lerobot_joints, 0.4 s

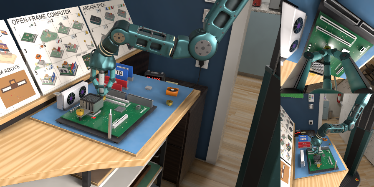R joints 8 17 84 -17 -64 -155, 532 -96 90, -1 0 -100, -85 52 0, 0, tips 0 -8 153, 6 4 153, -8 4 152. Torso joints 825. Base. Camera 478 946 563, -8 -91 -41, -100 5 7
{"j1.pos": 8.4, "j2.pos": 17.0, "j3.pos": 83.6, "j4.pos": -16.5, "j5.pos": -64.1, "j6.pos": -154.7, "grip.pos": 0, "thumb_x.pos": 0.0, "thumb_y.pos": -7.7, "thumb_z.pos": 152.6, "index_x.pos": 6.4, "index_y.pos": 3.7, "index_z.pos": 153.2, "middle_x.pos": -7.6, "middle_y.pos": 4.4, "middle_z.pos": 152.3, "t1.pos": 824.7, "forward.pos": 0.0, "left.pos": 0.0, "turn_left.pos": 0.0}

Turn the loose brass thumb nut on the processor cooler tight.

{"j1.pos": 8.1, "j2.pos": 18.1, "j3.pos": 77.3, "j4.pos": -19.1, "j5.pos": -60.4, "j6.pos": -149.8, "grip.pos": 0, "thumb_x.pos": 0.0, "thumb_y.pos": -0.9, "thumb_z.pos": 149.3, "index_x.pos": -1.6, "index_y.pos": -0.8, "index_z.pos": 148.2, "middle_x.pos": -0.5, "middle_y.pos": 0.3, "middle_z.pos": 148.7, "t1.pos": 824.4, "forward.pos": 0.0, "left.pos": 0.0, "turn_left.pos": 0.0}
